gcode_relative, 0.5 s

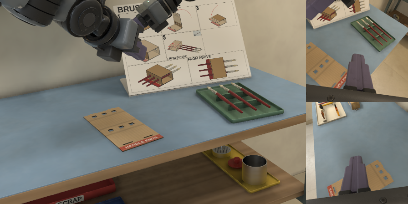R 436 -87 228, 42 72 -54, 86 -50 0, 0. L 284 -26 227, 29 -79 -54, -94 -34 0, 0. Base. Camera -322 430 413, 73 -58 -37, -64 -76 -8

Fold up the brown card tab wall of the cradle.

T1 G91 G1 X0.0 Y0.0 Z0.0 A0.0 B0.0 C0.0 S0.2
M100 (base) 26.7 -3.8 2.2
